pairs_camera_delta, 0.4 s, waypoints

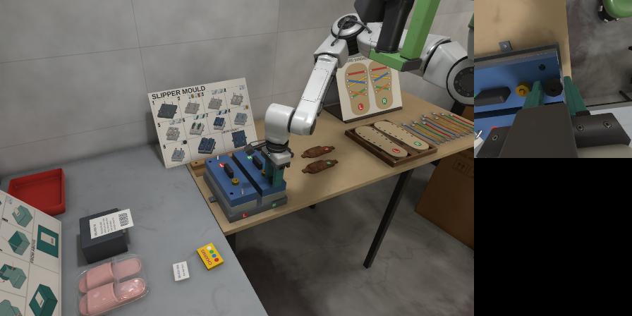R 118 69 990, -1 81 58, 44 53 -73, 38. Base. Camera 717, 1 -81 -58

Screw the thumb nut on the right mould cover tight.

position x=+0 y=+0 z=+0 rotation rx=+0.1 ry=-12.3 rz=-8.8 grip=-18 | base forward=+0 left=+0 turn_left=+0.0
